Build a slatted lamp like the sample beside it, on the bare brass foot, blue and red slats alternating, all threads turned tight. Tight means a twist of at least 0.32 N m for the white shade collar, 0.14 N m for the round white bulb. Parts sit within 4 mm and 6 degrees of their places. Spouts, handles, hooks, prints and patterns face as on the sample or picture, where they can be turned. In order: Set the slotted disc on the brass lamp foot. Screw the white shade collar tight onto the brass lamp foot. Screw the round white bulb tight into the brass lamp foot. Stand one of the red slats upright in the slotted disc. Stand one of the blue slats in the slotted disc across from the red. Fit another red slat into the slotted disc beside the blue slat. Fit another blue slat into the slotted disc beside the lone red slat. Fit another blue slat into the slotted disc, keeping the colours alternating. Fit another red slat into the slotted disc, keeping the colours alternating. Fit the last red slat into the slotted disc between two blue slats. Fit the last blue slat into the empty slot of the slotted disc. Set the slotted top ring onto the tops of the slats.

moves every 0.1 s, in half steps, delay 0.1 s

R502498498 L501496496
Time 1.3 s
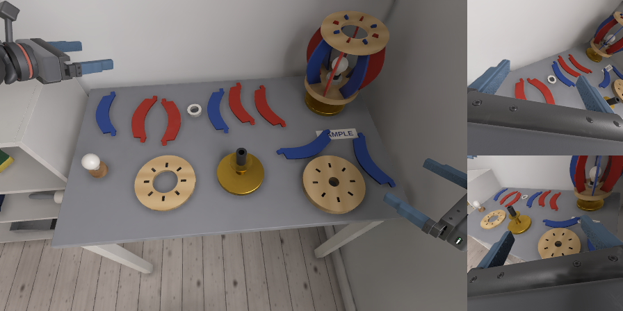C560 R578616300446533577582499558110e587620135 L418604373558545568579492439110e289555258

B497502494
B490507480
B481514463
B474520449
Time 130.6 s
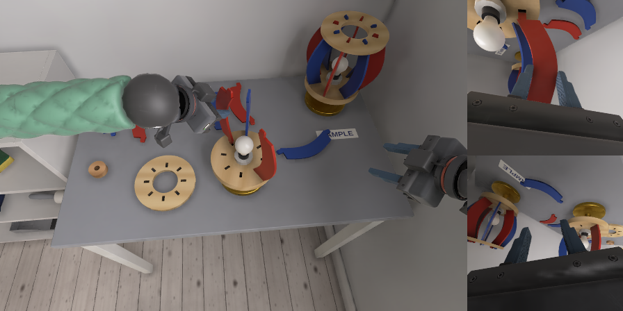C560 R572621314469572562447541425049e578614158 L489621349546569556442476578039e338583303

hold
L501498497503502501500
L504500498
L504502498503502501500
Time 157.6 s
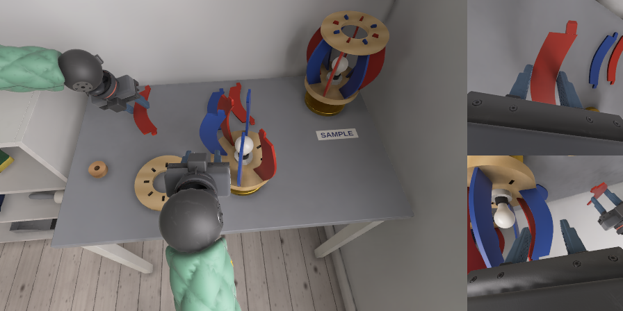C560 R480625318496558582400499496049e507641158 L429652373527591531593467514041e311551303

R510476471490478503500 L538482431500472473500
R513478472490478503500 L538486431500474473500
R515480475492480502500 L537488433500472473500
R516480474492480502500 L537488433499472474500
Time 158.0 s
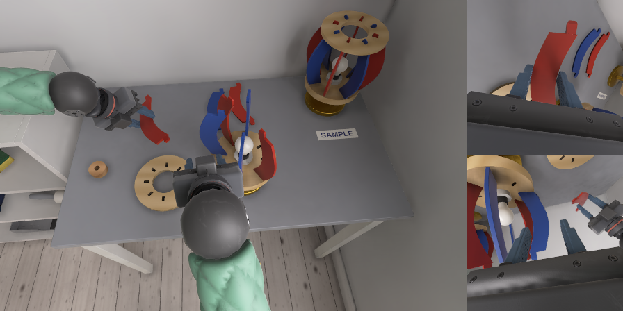C560 R482620312482563576402497480049e521639159 L437649359537585538580450532041e307553298

R517478476492478502500 L537488433499472474500
R519478475490478503500 L536488432500472473500
R519480475490478503500 L535488430500472473500
R519480475492480502500 L534488433500472473500
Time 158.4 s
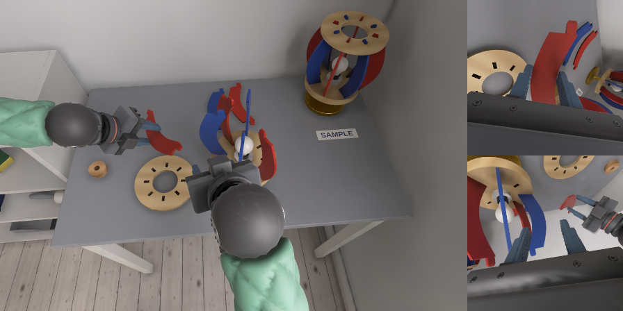C560 R485617307470567568406494465049e533636161 L445647345544577546561437548041e305561292

R522480476492480502500 L536488432500472473500
R522480476490478503500 L536488432500472473500
R519478475490478503500 L535488434501472475500
R519478475492478502500 L534488433501472475500
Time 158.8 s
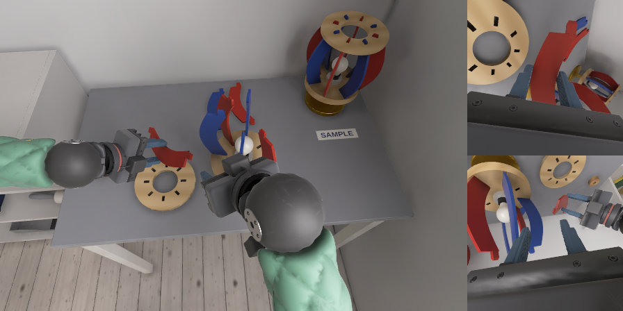C560 R490613303460571558413490452049e544632163 L452645331548568555537427558041e305574283

R519480475492480502500 L534486433501472475500e522580439
R522480476490480503500 L534488433500472473500
R521480474490478503500 L534488433500472473500
R520484473492478502500 L531490432500472473500
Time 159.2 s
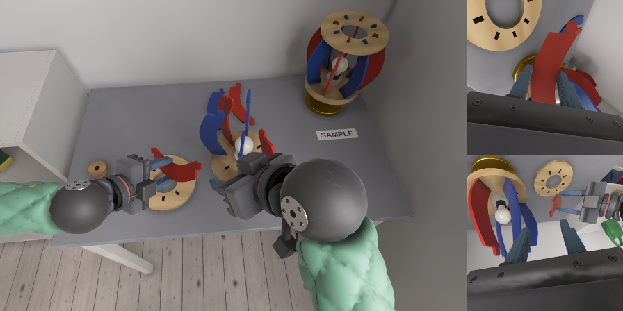C560 R494609298451573547421485440049e554627165 L459643318548559565510423563041e309591269

R516488473492478502500 L533488431500472473500
R504500476490480503500 L535490434501472475500
R494512483491480500500 L537492438501472475500
R484520490491480500500 L538494442499472474500e563576405
